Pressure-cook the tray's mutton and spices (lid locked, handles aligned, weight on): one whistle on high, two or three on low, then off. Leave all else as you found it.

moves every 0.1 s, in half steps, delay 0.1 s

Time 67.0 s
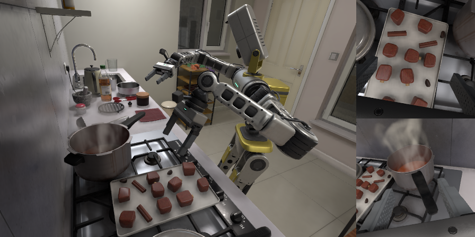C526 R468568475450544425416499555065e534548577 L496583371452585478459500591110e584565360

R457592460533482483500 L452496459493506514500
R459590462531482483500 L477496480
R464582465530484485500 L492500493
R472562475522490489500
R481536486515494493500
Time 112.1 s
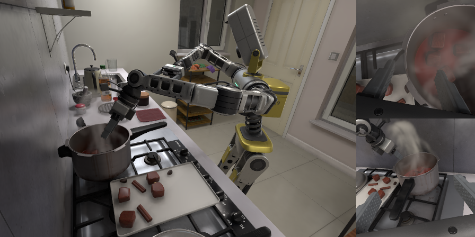C526 R480561477441527424421500561110e542537584 L450587387453585475499528596061e547549377

L604536490502550469500
L582552493503554465500
L564564494502556463500
L553570497500558463500
L547570498501558465500
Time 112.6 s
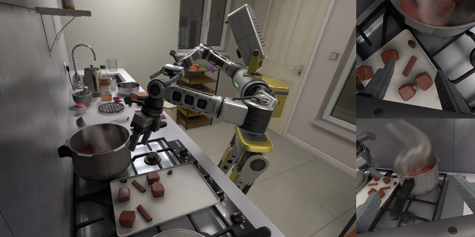C526 R480561477441527424421499561110e542537584 L473599384473596494551520584061e557555369

L542566497501554467500e489504504
L538560496502548469500
L528542496501536477500
L520528498501524485500
L510512500501512494500
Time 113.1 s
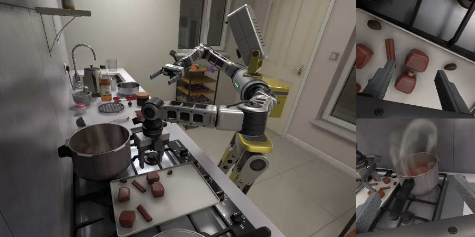C526 R480561477441527424421499561110e542537584 L483614383498600500584501554061e555556370

hold
L500500500
hold
L500502500
L500516498498504498500
L499532496498510498500
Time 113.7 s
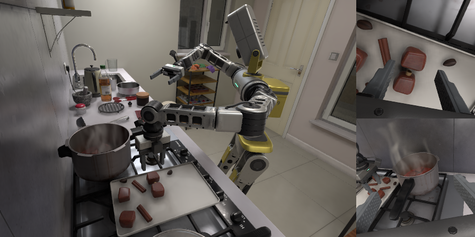C526 R480561477441527424421499561110e542537584 L484617383500600500587500550061e555557370

L500544498500510500500
L500550500500506500500
L500548500
L500540500500502500497
L500524500500500500496
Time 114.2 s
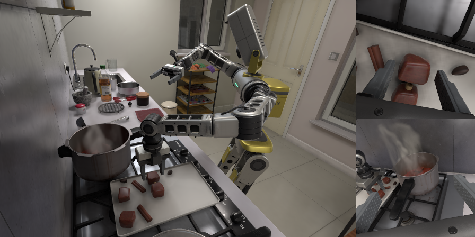C526 R480561477441527424421499561110e543537584 L484629383501600500589500545057e553560371

L500508500500500500497
L500502500
L500500500500500500497
hold
L500500500500500500497
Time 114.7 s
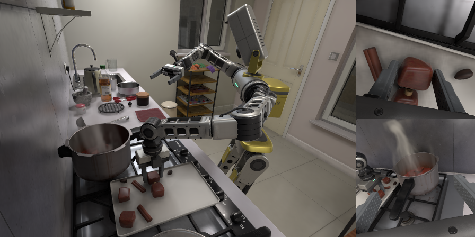C526 R480561477441527424421499561110e543537584 L484630383501600500589500545051e553561371

hold
L500500500500500500497
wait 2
L500480500
L498456500500500502500
L492422502499496506500
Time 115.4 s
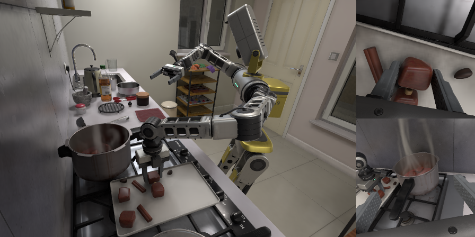C526 R480561477441527424421500561110e542537584 L484627383501600500589500545048e554560370

L482398504501492512500
L467392509503484526500
L450396513504476540500e517474494
L434398516504472546500
L425402520504472546500
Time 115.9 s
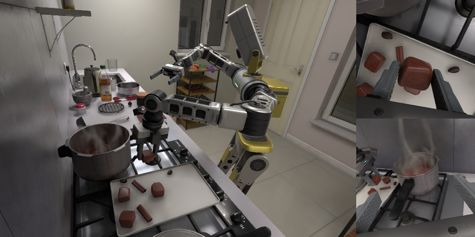C526 R480561477441527424421499561110e543537584 L475600385477597501579519558048e558553369

L409426525505474542500
L396452528504480536500
L386478531502484528500
L382492533501486522500
L382498533500488520500
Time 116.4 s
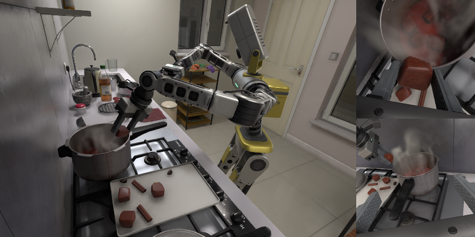C526 R480561477441527424421499561110e543537584 L448585394446584497556539573048e544550379

L384500533502488520500
L386508532502488520500
L394520531500490518500
L425546522499494515500
L457568511500496508500
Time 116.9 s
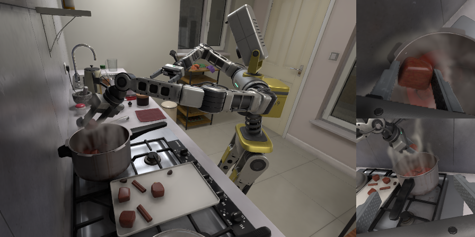C526 R480561477441527424421499561110e543537584 L418588403433574492541545579048e526554401

L482582500499498504500
L494586499
L500586500
L500582500e496532501
L500568500e499528506
